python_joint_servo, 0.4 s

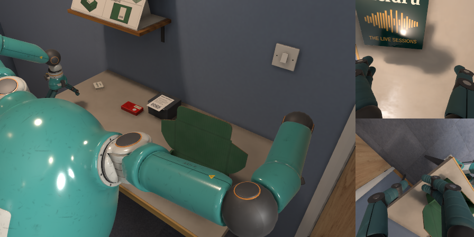R joints 110 131 -90 111 106 -85 -132, 316 -550 192, 1 0 -100, -71 71 -1, 28, tips 0 -23 146, 12 22 147, -12 22 146. L joints 125 104 -127 107 -81 60 19, 414 476 53, 0 1 -100, 100 -2 0, 126, tips 0 89 137, 12 -88 138, -12 -88 138. Torso joints 406. Base. Camera -317 -591 871, 68 40 -61, 52 -85 2
right.servo_j([1.917, 2.279, -1.578, 1.940, 1.842, -1.488, -2.296])
right.gripper.move(0.028)
right.move_thumb(0.000, -0.023, 0.146)
right.move_index(0.012, 0.022, 0.147)
right.move_middle(-0.012, 0.022, 0.146)
left.servo_j([2.186, 1.819, -2.217, 1.862, -1.413, 1.049, 0.333])
left.gripper.move(0.126)
left.move_thumb(0.000, 0.089, 0.137)
left.move_index(0.012, -0.088, 0.138)
left.move_middle(-0.012, -0.088, 0.138)
torso.move(0.406)
base.move(0.000, 0.000, 0.000)

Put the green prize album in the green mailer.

right.servo_j([1.916, 2.278, -1.579, 1.939, 1.842, -1.487, -2.297])
right.move_middle(-0.012, 0.022, 0.147)
left.servo_j([2.149, 1.970, -2.202, 1.831, -1.415, 1.070, 0.132])
left.move_thumb(0.000, 0.089, 0.136)
